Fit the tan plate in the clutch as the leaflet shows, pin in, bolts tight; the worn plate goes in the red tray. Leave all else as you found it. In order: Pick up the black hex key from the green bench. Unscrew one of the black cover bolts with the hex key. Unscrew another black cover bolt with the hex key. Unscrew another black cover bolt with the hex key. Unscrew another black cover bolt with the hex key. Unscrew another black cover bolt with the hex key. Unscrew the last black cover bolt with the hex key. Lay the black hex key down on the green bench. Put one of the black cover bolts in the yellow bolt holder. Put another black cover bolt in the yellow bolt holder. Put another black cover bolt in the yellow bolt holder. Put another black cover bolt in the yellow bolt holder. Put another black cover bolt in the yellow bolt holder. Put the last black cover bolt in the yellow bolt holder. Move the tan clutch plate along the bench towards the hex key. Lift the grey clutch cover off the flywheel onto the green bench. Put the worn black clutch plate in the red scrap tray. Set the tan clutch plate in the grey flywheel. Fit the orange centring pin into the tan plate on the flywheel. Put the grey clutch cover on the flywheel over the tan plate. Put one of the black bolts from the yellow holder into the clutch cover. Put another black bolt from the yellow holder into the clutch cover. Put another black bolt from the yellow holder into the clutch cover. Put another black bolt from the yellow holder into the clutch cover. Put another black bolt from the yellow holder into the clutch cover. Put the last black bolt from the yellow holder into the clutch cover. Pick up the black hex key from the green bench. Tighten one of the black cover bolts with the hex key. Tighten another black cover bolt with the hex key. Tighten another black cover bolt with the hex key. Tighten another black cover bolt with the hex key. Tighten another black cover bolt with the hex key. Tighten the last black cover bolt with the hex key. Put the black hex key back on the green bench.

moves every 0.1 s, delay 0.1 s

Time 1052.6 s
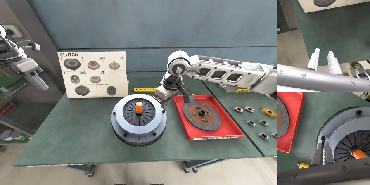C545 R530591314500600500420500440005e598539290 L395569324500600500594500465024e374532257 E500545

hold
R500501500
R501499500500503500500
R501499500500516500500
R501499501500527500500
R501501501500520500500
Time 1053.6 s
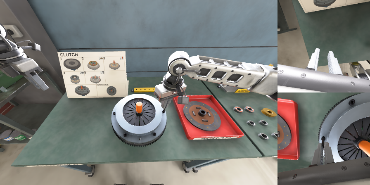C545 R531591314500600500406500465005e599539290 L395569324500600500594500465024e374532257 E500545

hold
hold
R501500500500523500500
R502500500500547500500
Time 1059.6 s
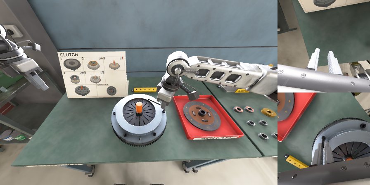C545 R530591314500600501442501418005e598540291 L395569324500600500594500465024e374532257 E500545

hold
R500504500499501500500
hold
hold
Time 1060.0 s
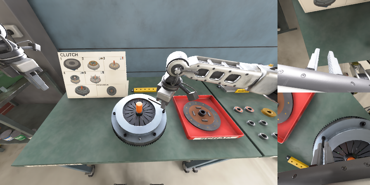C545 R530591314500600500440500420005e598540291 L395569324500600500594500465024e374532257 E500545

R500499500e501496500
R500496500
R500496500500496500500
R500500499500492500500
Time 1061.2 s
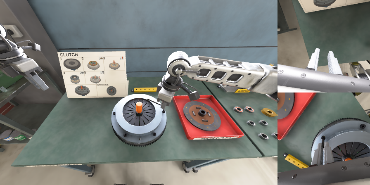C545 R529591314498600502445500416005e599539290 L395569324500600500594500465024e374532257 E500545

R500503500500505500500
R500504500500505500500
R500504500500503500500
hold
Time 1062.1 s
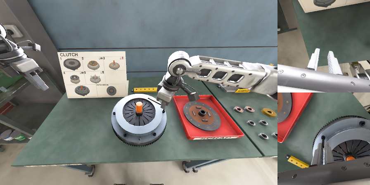C545 R529590314498600502441500420005e599539290 L395569324500600500594500465024e374532257 E500545

R500501500500494500500
R500501500
hold
hold
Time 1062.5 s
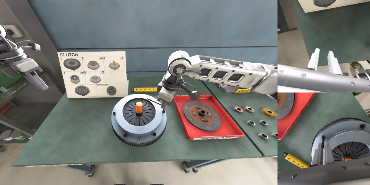C545 R530590314498600502446500416005e599539290 L395569324500600500594500465024e374532257 E500545

R500500500499500499500
R500500499498500498500
R500501499
R500502500500501500500
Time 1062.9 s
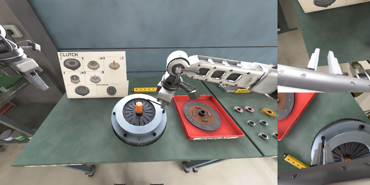C545 R530591314500600500446500416005e598539291 L395569324500600500594500465024e374532257 E500545

R501502501500506500500
R501501501500511500500
R501501501500511500500
R500500501500507500500
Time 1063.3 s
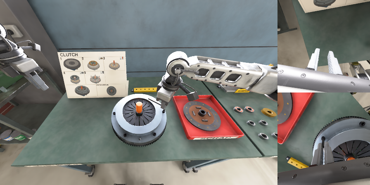C545 R530591314500600500438500422005e598539291 L395569324500600500594500465024e374532257 E500545

R500500500500505500500
R500500500500505500500
R500500500500505500500
R500500501500505500500
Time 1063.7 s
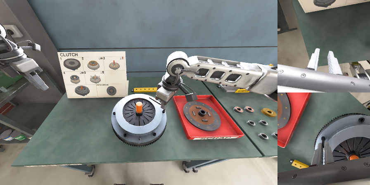C545 R530591314500600500431500427005e598539290 L395569324500600500594500465024e374532257 E500545

R500501501500509500500
R501501501501513500500
R501501501501514500500
R501501501500515500500
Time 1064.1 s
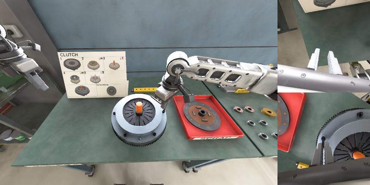C545 R530591314500600500419500441005e598540290 L395569324500600500594500465024e374532257 E500545

R501501501500515500500
R501501501500515500500
R501501501500515500500
R501501501500515500500
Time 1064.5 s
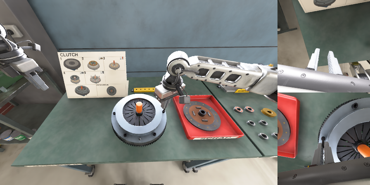C545 R531591314500600500408500461005e598540290 L395569324500600500594500465024e374532257 E500545

R501501500501514500500
R501501500501514500500
R501501500500515500500
R501501500500515500500
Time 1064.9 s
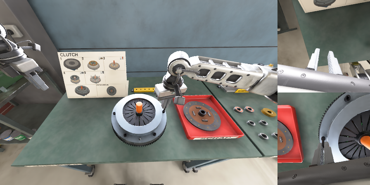C545 R531591314500600500402500483005e598540290 L395569324500600500594500465024e374532257 E500545

R501501500500514500500
R501501500500514500500
R501501500500515500500
R501501500500515500500
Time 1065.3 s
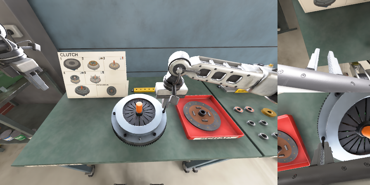C545 R531591314500600500400500505005e599541290 L395569324500600500594500465024e374532257 E500545

R501501500500514500500
R501501500500514500500
R501501500500515500500
R501501499500515500500
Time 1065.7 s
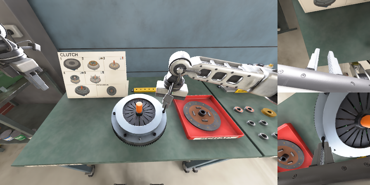C545 R532591314500600500404500527005e599541289 L395569324500600500594500465024e374532257 E500545

R501501499500514500500
R501502499500513500500
R501502500500505500500
R500503500500496500500
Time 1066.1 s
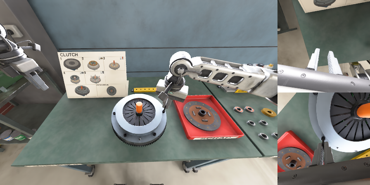C545 R532591314500600500410500543005e599542289 L395569324500600500594500465024e374532257 E500545

R500503500500495500500
hold
hold
R500499500
R500495500500498499500
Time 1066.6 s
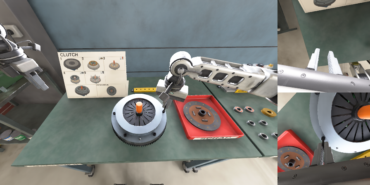C545 R532591314500600500408499539005e600541289 L395569324500600500594500465024e374532257 E500545

R500496500500496499500
R500500500500495500500
R500502500
hold
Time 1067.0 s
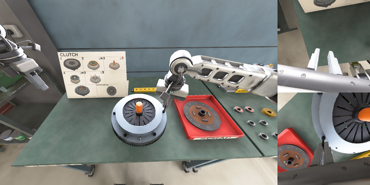C545 R532590314500600500406500534005e599541289 L395569324500600500594500465024e374532257 E500545

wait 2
R500501500
R500502500500501500500
R500502500500506500500
R500501500500512500500e501496500
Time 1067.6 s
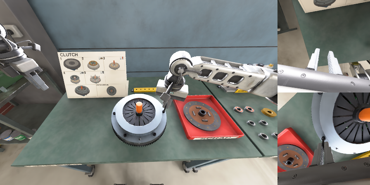C545 R532591314500600500406500535005e599541289 L395569324500600500594500465024e374532257 E500545

R501501499500514500500
R501501499500515500500
R501502499499515500500
R501502499499515500500
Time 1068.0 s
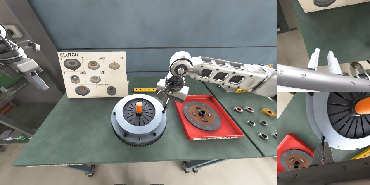C545 R532591314500600500417500555005e600541289 L395569324500600500594500465024e374532257 E500545

R501502499500515500500
R500502498500514500500
R500502498500514500500
R501502499499515500500
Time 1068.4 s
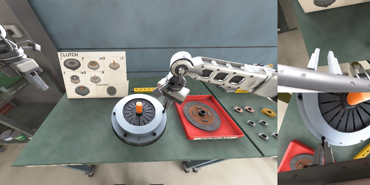C545 R533591314500600500431500572005e600541289 L395569324500600500594500465024e374532257 E500545

R501501498499515500500
R501501498500515500500
R501501498500515500500
R501501498499515500500
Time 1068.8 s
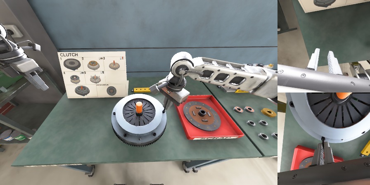C545 R533591313500600501449499586005e600542288 L395569324500600500594500465024e374532257 E500545

R500501498499514500500
R500501498499514499500
R500501498499514499500
R500501498499515500500
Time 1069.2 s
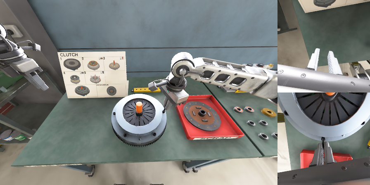C545 R533591313500600500469500595005e600542288 L395569324500600500594500465024e374532257 E500545

R500501498500515500500
R500502498500514500500
R500502498499514500500
R500502498499515500500
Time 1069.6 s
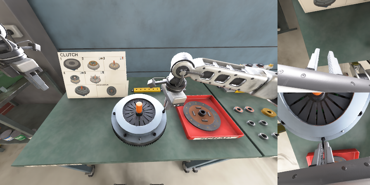C545 R533591313500600501489499599005e600542288 L395569324500600500594500465024e374532257 E500545

R500502498499515500500
R500502498499514500500
R500502498499514500500
R500502498499513500500
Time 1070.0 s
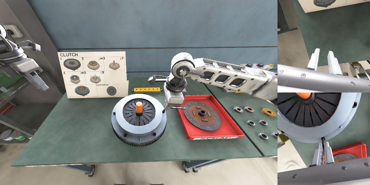C545 R533591312500600500514500599005e601543288 L395569324500600500594500465024e374532257 E500545

R500502498500505500500
R500503499500496500500
R500503499499494500500
hold
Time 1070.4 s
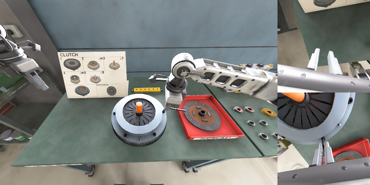C545 R533591312500600501519499598005e601543288 L395569324500600500594500465024e374532257 E500545

hold
R500500499
R500498499
hold
hold
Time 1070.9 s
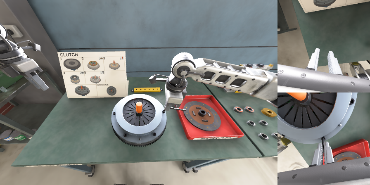C545 R533591312500600500517500599005e601543288 L395569324500600500594500465024e374532257 E500545

R500501500
R500502500
R500503500
R500504500
hold
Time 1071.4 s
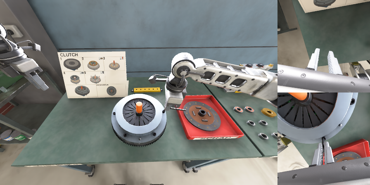C545 R533591312500600500517500599005e601543288 L395569324500600500594500465024e374532257 E500545

hold
R500501500
R500499500500499500500
R500499501500493500500
R500499501500487500500
R500501501500490500500
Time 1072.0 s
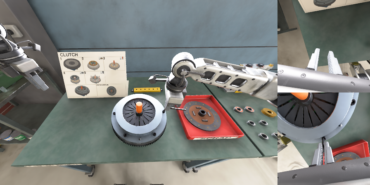C545 R533591312500600500510500600005e601543288 L395569324500600500594500465024e374532257 E500545

R500502500500496500500
R500503500
R500504500
hold
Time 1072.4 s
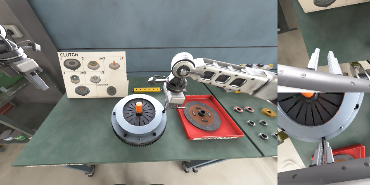C545 R533591312500600500503500600005e601543288 L395569324500600500594500465024e374532257 E500545

hold
R500501500
R500499500500499500500
R500499500500492500500
R500499500500487500500
R500501501500490500500
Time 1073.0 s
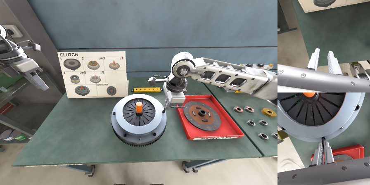C545 R533591312500600500495500600005e601543288 L395569324500600500594500465024e374532257 E500545

R500502501
R500503500
R500504500
hold
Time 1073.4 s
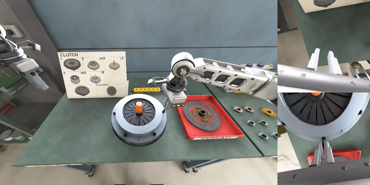C545 R533591313500600500489500599005e601543288 L395569324500600500594500465024e374532257 E500545

hold
R500501500
R500499500500499499500
R500499500500493499500
R500499501500487500500
R500501501500490500500
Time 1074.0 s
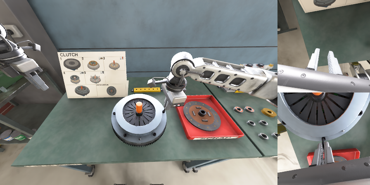C545 R533591312500600500482500598005e600543288 L395569324500600500594500465024e374532257 E500545

hold
R500503500
R500504500
hold
hold
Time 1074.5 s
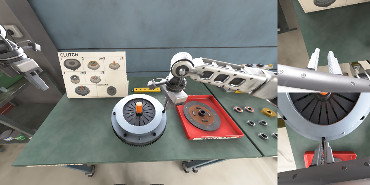C545 R533591313500600500476500597005e600543288 L395569324500600500594500465024e374532257 E500545

R500501500
R500499500500499500500
R500499500500492500500
R500499501500487501500
R500501501500490500500
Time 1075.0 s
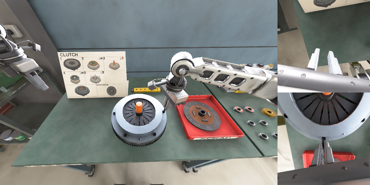C545 R533591313500600500465500594005e600542288 L395569324500600500594500465024e374532257 E500545

R500502501
R500503500
R500504500
hold
hold
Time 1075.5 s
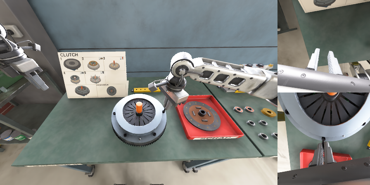C545 R533591313500600500462500593005e600543288 L395569324500600500594500465024e374532257 E500545

R500501500
R499499501
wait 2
R500501500
R500502500
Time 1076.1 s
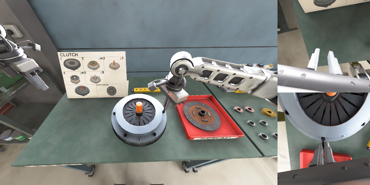C545 R533591313500600500462500593005e600543288 L395569324500600500594500465024e374532257 E500545

R500503500
R500504500
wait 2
R500501500
R500499500500499500500
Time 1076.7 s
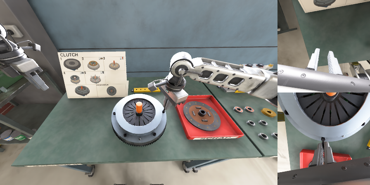C545 R533591313500600500462500593005e600543289 L395569324500600500594500465024e374532257 E500545

R500499500500492500500
R500499500500486500500
R500501501500490500500
R500502501
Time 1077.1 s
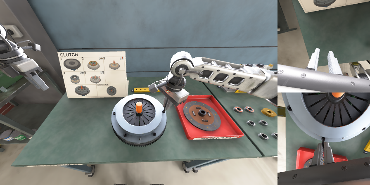C545 R533591313500600500450500587005e600542289 L395569324500600500594500465024e374532257 E500545

R500503500
R500504500
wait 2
R500501500
R500499500500499500500
R500499500500492500500
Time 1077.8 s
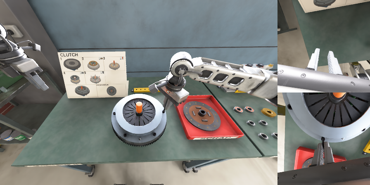C545 R533591314500600500450500586005e600542288 L395569324500600500594500465024e374532257 E500545

R500499500500487500500
R500501500500490500500
R500502501
R500503500
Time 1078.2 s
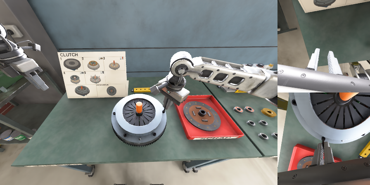C545 R533591314500600500439500579005e600542289 L395569324500600500594500465024e374532257 E500545

R500504500
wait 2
R500501500
R500499500500499500500
R499499500500493500500
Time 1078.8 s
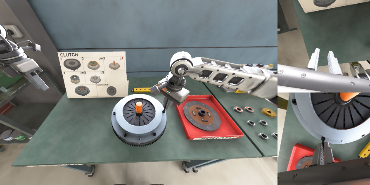C545 R533591314500600500438500578005e600542289 L395569324500600500594500465024e374532257 E500545

R499499501500487500500
R500501501500490500500
R500502500
R500503500
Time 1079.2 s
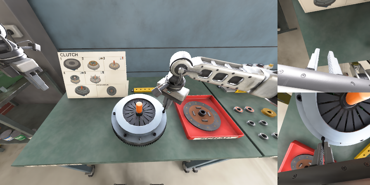C545 R533591314500600500428500570005e599542289 L395569324500600500594500465024e374532257 E500545

R500503499
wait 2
R500501499
R500498500500499500500
R500498500500493500500
R499499500500488500500e500495501
